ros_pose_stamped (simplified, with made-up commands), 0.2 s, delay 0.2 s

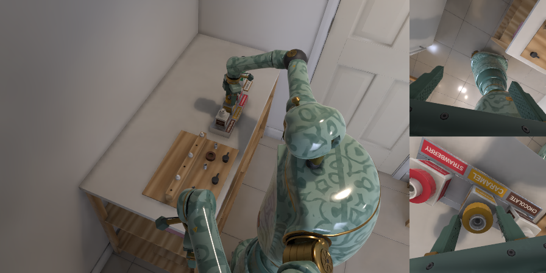R 319 -650 123, 1 0 -100, -47 88 0, 59. L 350 218 409, 0 0 -100, 0 -100 0, 110. Base. Camera 300 563 1292, 7 -63 -77, -99 -15 3
right_pose: {position: {x: 0.3191, y: -0.6502, z: 0.1230}, orientation: {x: -0.244, y: 0.970, z: 0.000, w: 0.003}}
right_gripper: {position: 0.0586}
left_pose: {position: {x: 0.3499, y: 0.2177, z: 0.4085}, orientation: {x: 1.000, y: 0.000, z: -0.001, w: 0.000}}
left_gripper: {position: 0.1100}
base: {forward: 0.0000, left: 0.0000, turn_left: 0.000}

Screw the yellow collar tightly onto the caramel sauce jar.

right_pose: {position: {x: 0.3194, y: -0.6503, z: 0.1229}, orientation: {x: -0.634, y: 0.773, z: -0.003, w: 0.004}}
left_pose: {position: {x: 0.3501, y: 0.2182, z: 0.4083}, orientation: {x: 1.000, y: 0.000, z: -0.001, w: 0.000}}
base: {forward: 0.0000, left: -0.0001, turn_left: 0.000}
